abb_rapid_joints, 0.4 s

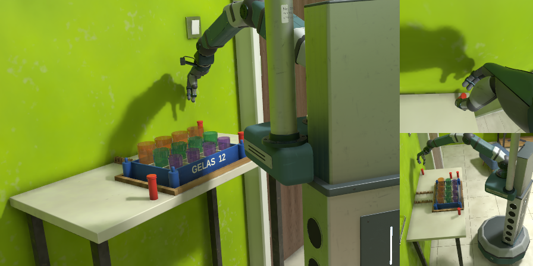R joints -12 54 57 29 15, 805 188 174, 3 17 -98, 100 0 3, 34, tips 15 22 125, 21 71 126, 4 72 125. Torso joints 612. Base. Camera -848 504 411, 96 -19 -22, -22 -97 -8
MoveAbsJ [-12.4,53.9,57.1,29.3,15.4], vmax, fine, tool0;
g_MoveTo 34.3;
Set_thumb [15.1,22.1,124.5];
Set_index [20.7,71.0,125.6];
Set_middle [4.0,71.6,125.1];
Set_torso [611.8];
Set_base [0.0,0.0,0.0];

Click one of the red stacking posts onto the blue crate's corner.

MoveAbsJ [-9.0,69.7,32.9,37.7,23.8], vmax, fine, tool0;
g_MoveTo 33.7;
Set_thumb [15.1,22.5,124.1];
Set_index [20.7,70.8,125.6];
Set_middle [4.0,71.5,125.1];
